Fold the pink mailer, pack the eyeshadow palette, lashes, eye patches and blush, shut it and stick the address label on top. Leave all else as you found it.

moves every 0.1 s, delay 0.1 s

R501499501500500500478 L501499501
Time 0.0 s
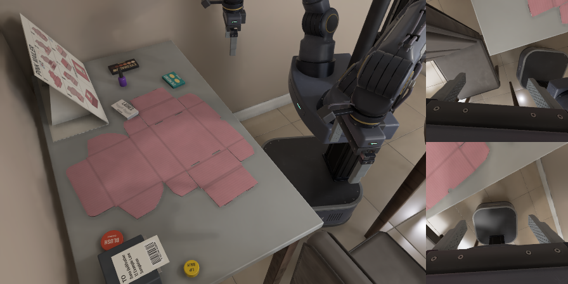C547 R520649506500600500492500600110e577573558 L576638365500600500492500600110e626569425

R487506504500507502500
R466517510501518505500
R452525514501525506500
R450526514501527507500
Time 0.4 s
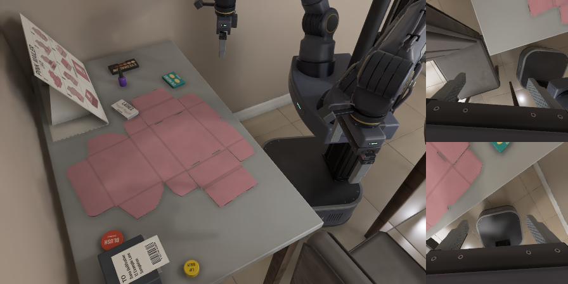C547 R507655510495600502515499599089e571576554 L576638365500600500492500600110e626569425

R450525514501527508500
R450524515502527508500
R450525516503527507500
R451525515504527506500
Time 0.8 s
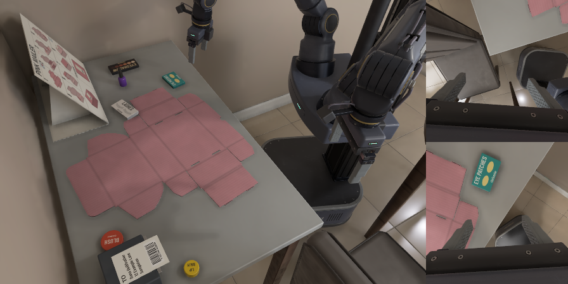C547 R488665515488599508549499587088e562581548 L576638365500600500492500600110e626569425

R450525515504527506500
R450525515504527507500
R464518512503520505500
R486507505
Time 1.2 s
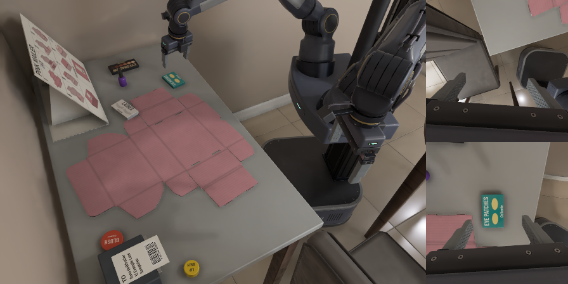C547 R466676522486597520580499561088e547597538 L576638365500600500492500600110e626569425

hold
R501499501500500501500
hold
R500511501
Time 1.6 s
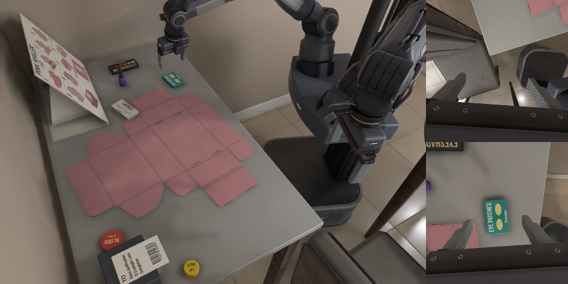C547 R465677522485597521582500558088e545601536 L576638365500600500492500600110e626569425

R500527501
R500538501
R500541501500500500460
R500531501500500500460
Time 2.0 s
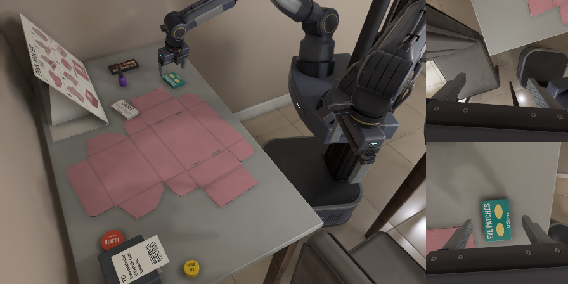C547 R464690522485597521582500558088e543605535 L576638365500600500492500600110e626569425

R500518501500500501460
R501507501
R501502501500500500465
hold
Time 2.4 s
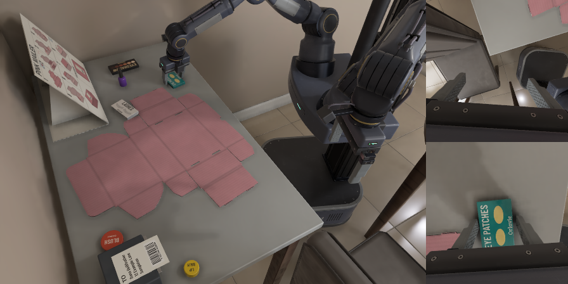C547 R464697522485596521582500558060e541608534 L576638365500600500492500600110e626569425

hold
R501498501
R501495501
R501490506
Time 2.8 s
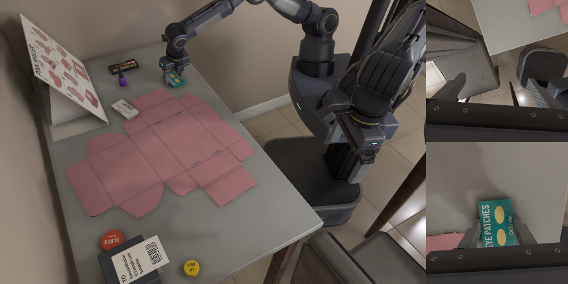C547 R464697522485597521582500557056e540609534 L576638365500600500492500600110e626569425

R500486513
R500488521
R499493527
R499503527
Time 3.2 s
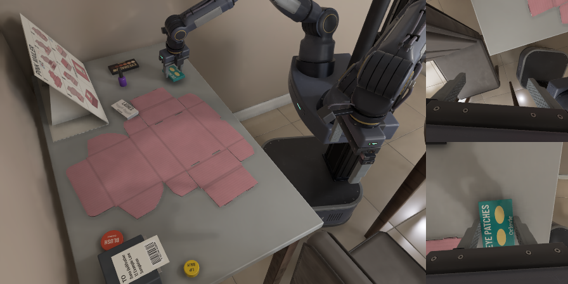C547 R464692530485597521582500558056e542605539 L576638365500600500492500600110e626569425

R500512522500500500522
R500513514
R501508506
R501503501
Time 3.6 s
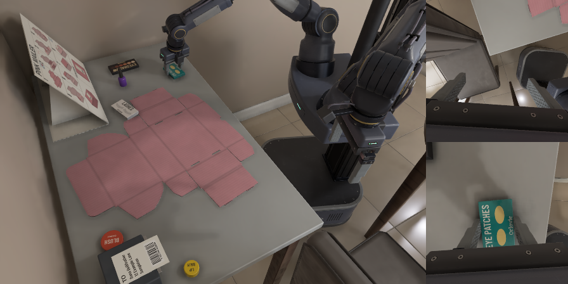C547 R463697537485597521582500558063e541606542 L576638366500600500492500600110e626569425

hold
R500497501
R500493501
R501479500
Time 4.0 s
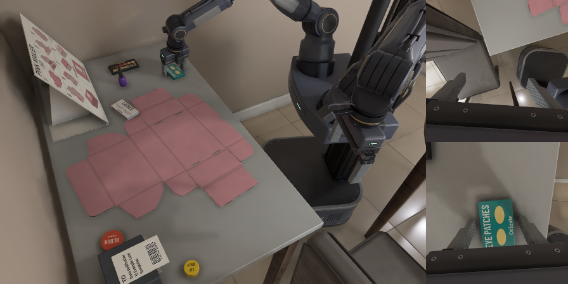C547 R463697537485597521582500558078e541606542 L576638365500600500492500600110e626569425

R501461500
R501451501
R501449501
R501463500
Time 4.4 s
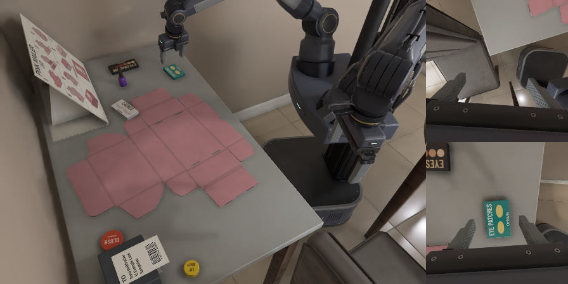C547 R463679537485597521582500558078e544600543 L576638366500600500492500600110e626569425

R501484501
hold
hold
R501499501
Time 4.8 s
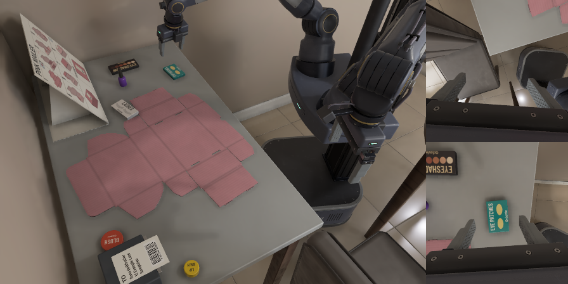C547 R463673537485597521582500558078e546597543 L576638366500600500492500600110e626569425

hold
hold
R501498501
hold
R501499501
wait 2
R519496493500494501460e514482507 L484502515
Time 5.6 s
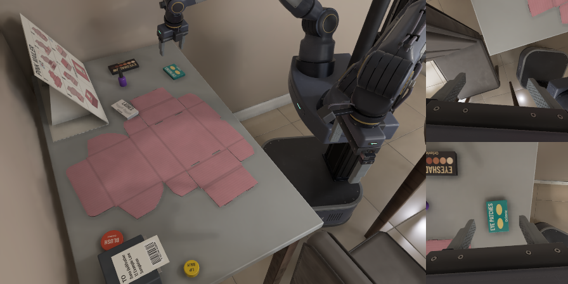C547 R464672537485597521582500558078e546597543 L576638366500600500492500600110e626569425

R537493485500489503460 L467504529500499500500
R543491482499487504460 L462505534
R542492482499487503500 L462505534500499500500
R541492482500487502460 L461505534500498500500
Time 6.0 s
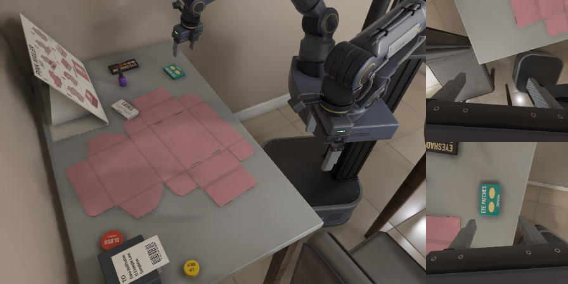C547 R478670530477596518571504570068e557585546 L563640377501600500491500600110e625569424

R543492482500487502460 L460505535
R543492482500487502460 L461506535500499501500
R543492482500487503462 L461505535500499501500
R542492482500487503500 L462505533
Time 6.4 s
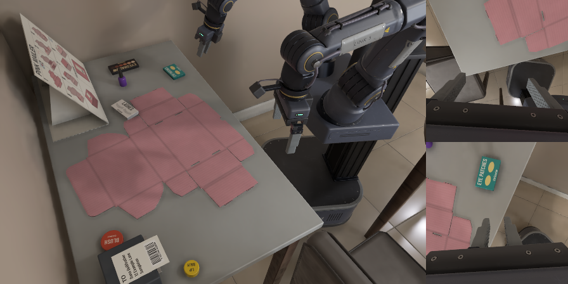C547 R497666522470595513555506583018e572575550 L545643392501600500488500599110e619570420

R543492482500487502500 L461505534500499501500
R542492482500487502500 L462505534
R543492481499487503500 L462505534500499500500
R543492481499487503500 L461506534500499500500
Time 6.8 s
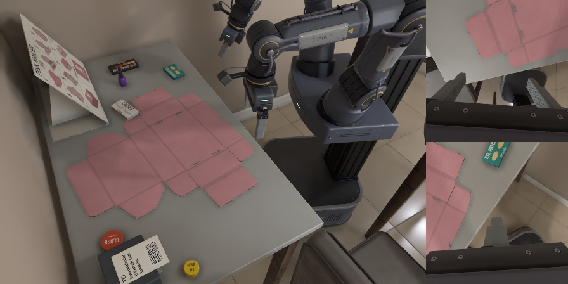C547 R517663512463593505535509593000e588568556 L526645409501600500487500599110e602574416

R542492482500487503500 L462505534500499501500
R542492482500487502500 L462505533500498501500
R543492482500486502500 L461505534
R543493482500487503500 L462506534
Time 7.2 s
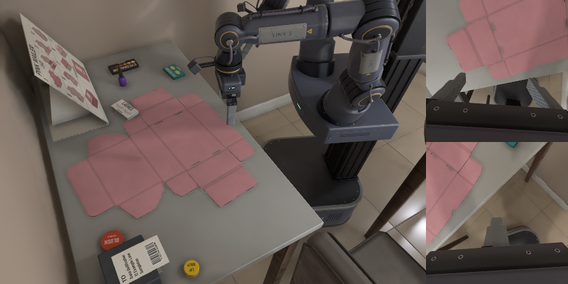C547 R534660505459591498517510598000e595567561 L510648422501600500485500599110e590578417

R544492481500487503500 L461506534500499501500
R543492480500487503500 L461505534
R542492481500487502500 L462505533500499500500
R544492481500487502500 L461506533500499500500
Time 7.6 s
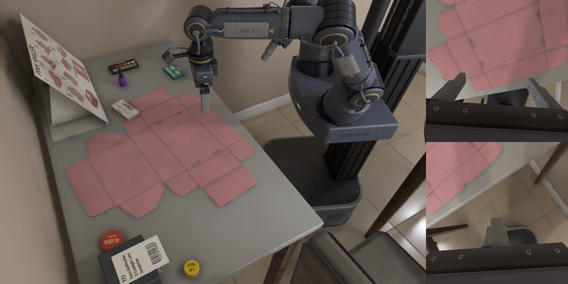C547 R555656495456589488494510599000e603566567 L491651439501600500483500599110e568588426

R540493482499488502500 L464505531500499501500
R526496489500492501500 L479503520500499501500
R509498497500497500500 L494501507
hold
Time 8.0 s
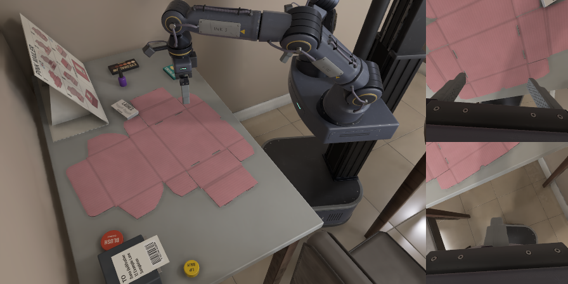C547 R566654490455588483482510598000e605566568 L481652448501600500482500598110e558595434

hold
hold
L501499500
R501500499 L501498500
hold
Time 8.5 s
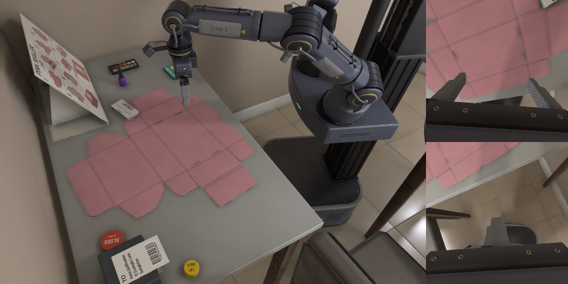C547 R565654490456588482482510598000e605566568 L481652448500600500482500598110e558595434

hold
L502499500
hold
L501499500
B502498504
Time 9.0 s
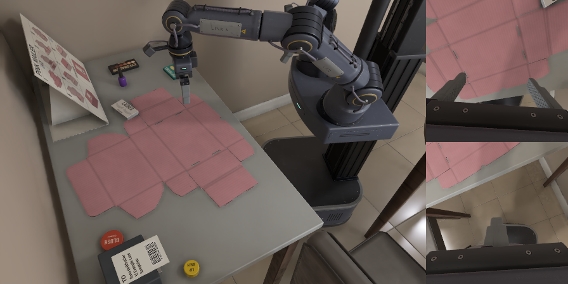C547 R566654489456588482482510598000e605566568 L481652448500600500482500598110e558595434

B509491515
B519482529
B529474543
B537467555
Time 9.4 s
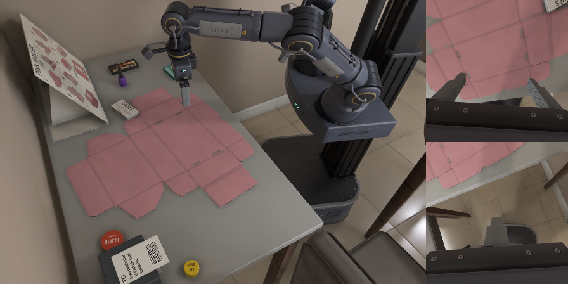C547 R562654490456588480477510597000e597566570 L480652444500600500477500597110e557595434

B541463562
B544462566
B545462568
B541464563
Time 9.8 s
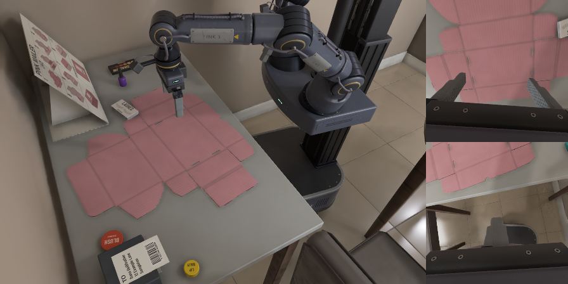C547 R543654491462588472457511590000e557566576 L472652428500600500457500590110e550595435

B536468555
B529473545
B520481531
B510491515
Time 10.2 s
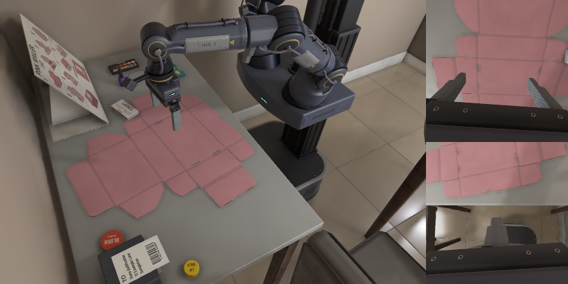C547 R531654489466588466445511583000e537566576 L470652417500600500444500583110e547595434

hold
hold
hold
hold
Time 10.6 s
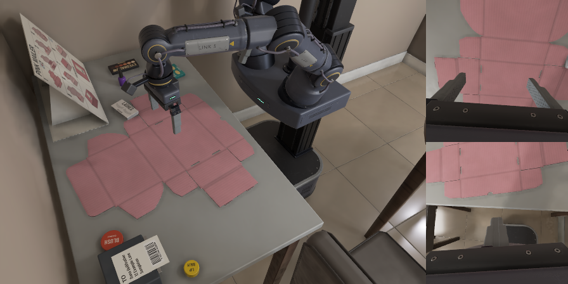C547 R530654488467588465443510581000e532566576 L470652415500600500442500582110e546595434

hold
hold
hold
R501502501 L501502501
R501509501e500509500 L501509501e499510500
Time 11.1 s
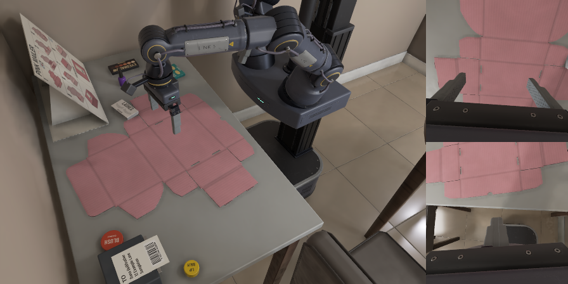C547 R529654488467588466443510581000e532566576 L470652415500600500442500582110e546595434

R500517501e500518500 L501516500e499519500
R500523501e500522499 L500523500e499523500
R501525500e500520497 L500525501e500522499
R501523500e500520498 L501522501e500521499
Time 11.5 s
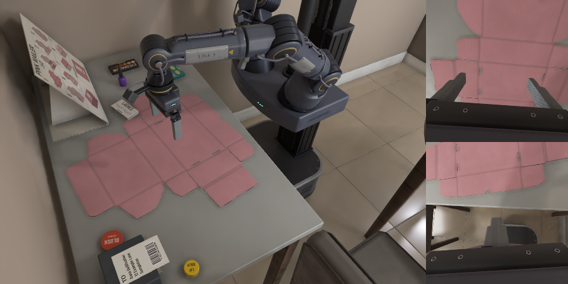C547 R529661488467588466443510581000e532572575 L470659415500600500442500582110e546601434

R501519501e500520500 L501518501e500520500
R501519501e500520501 L501518501e499521500
R501519501e500520500 L501518501e499521500
R501518500e499520500 L501519500e499521500
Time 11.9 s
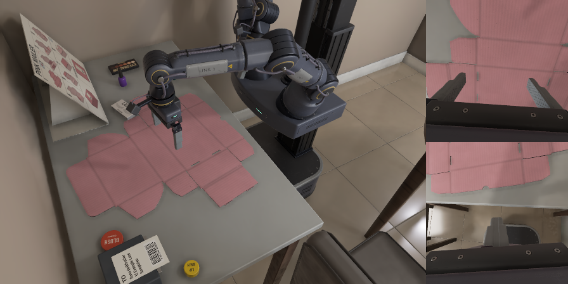C547 R529671488467588466443510581000e532581575 L470669415500600500442500582110e546610434

R500516501e499521502 L501516500e499521501
R500508501e500516504 L500508501e499515501
hold
L501499501
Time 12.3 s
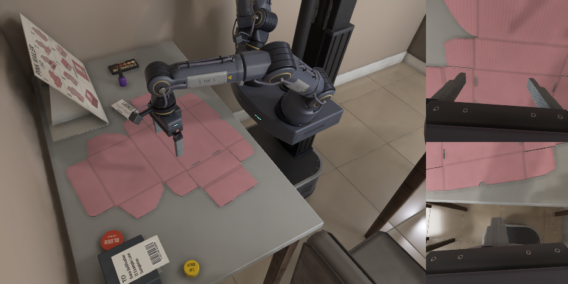C547 R529678488467588466443510581000e532590576 L470676415500600500442500582110e546618434

R501500500
hold
hold
R502510501 L500510500
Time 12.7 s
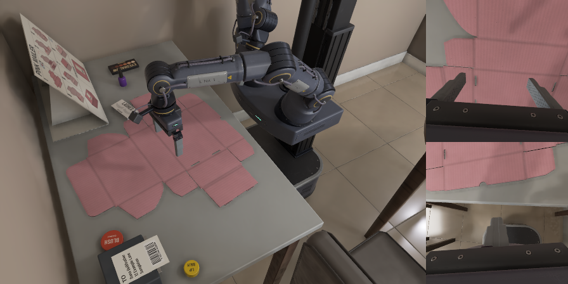C547 R529678488467588466443510581000e532590576 L470675415500600500442500582110e546618434

R503525503 L499526500
R503535504 L498537499
R504536504 L498538500
R503526503 L499532500
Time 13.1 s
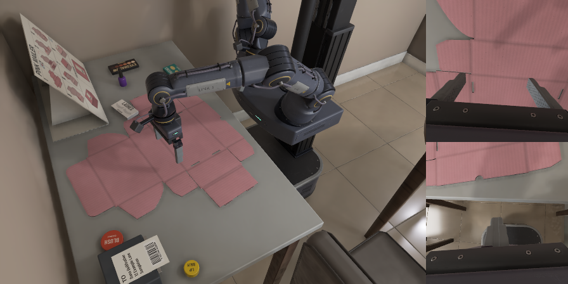C547 R530687489467588466443510581000e533589570 L469686414501600500442500582110e545620433

R502511502 L500524501
L500516501
L500511501
R501500501 L508507504
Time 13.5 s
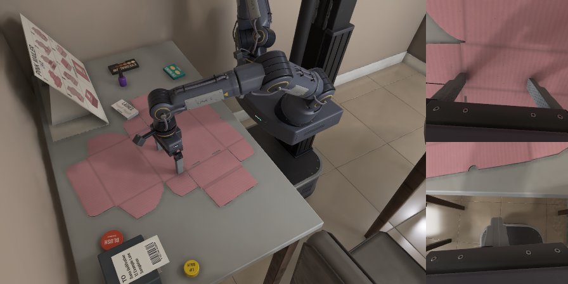C547 R531694489467588466443510581000e534589564 L469697414500600500442500582110e544623431

L520507510
L529507514
L532507515
L533507515
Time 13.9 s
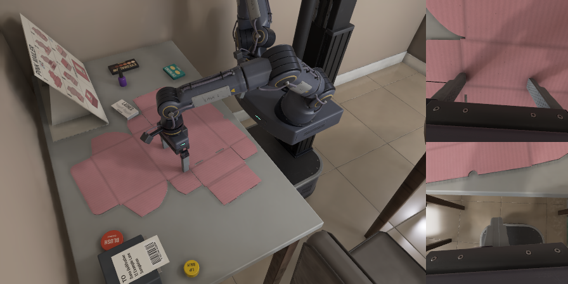C547 R531694490467588466443510581000e534588564 L474697417499600499442500582110e549617431

L533507515
L532507516
L532507516
L533507516
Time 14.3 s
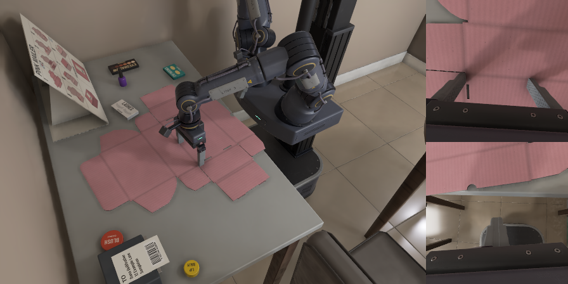C547 R531694490467588466443511581000e534589564 L487697423499600499442500582110e560609432

L534507516
L532507516
L533507516
L526507512
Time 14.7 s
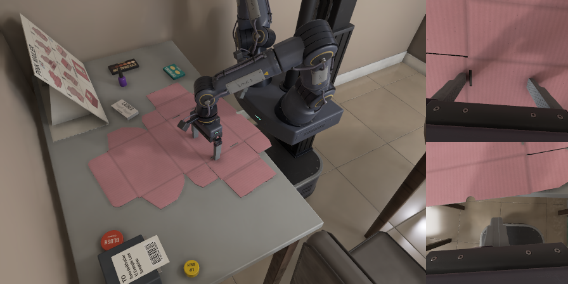C547 R531694490467588466443510581000e534589564 L499697429498600499442500582110e570603435

L515507507
hold
hold
R495510499500499500500 L503508501
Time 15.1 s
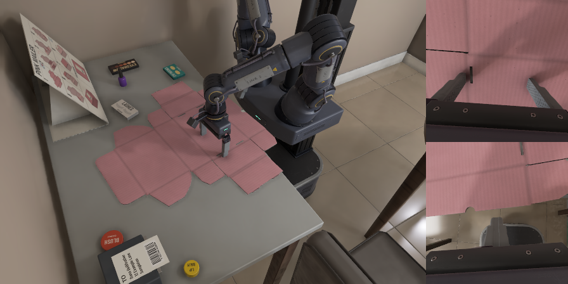C547 R531694490467588466443510581000e534589564 L504697432499600499442500582110e574601436

R491521499 L502510500
R491521497500499500500
R493513495
R493507496
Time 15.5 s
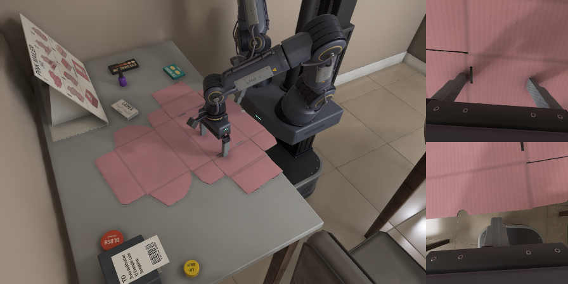C547 R528701489468588465442510581000e534589557 L504697432499600500442500582110e573601436

R494501496
R496493497
R496485497
R494478495
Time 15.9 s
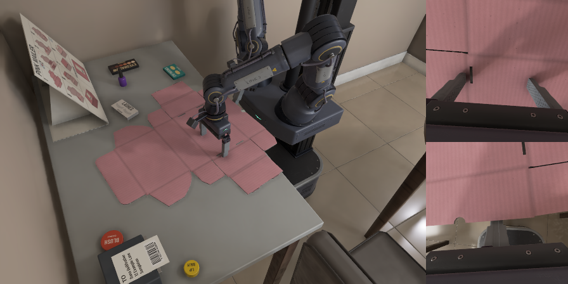C547 R525702487468588465442510581000e533589555 L504697432500600500442500582110e573601436

R489474491
R483470485
R478470481
R473477479
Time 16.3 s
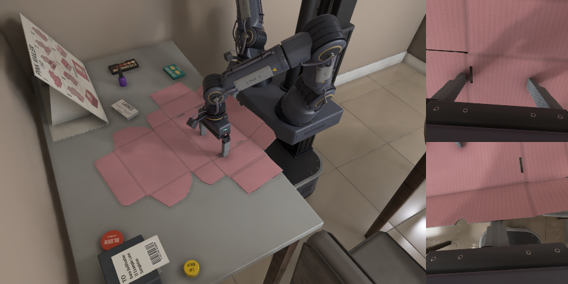C547 R520689483468588465442510581000e530589564 L504697431499600500442500581110e573601436

R471485478
R472495479
R472502480499500501500
R476509482
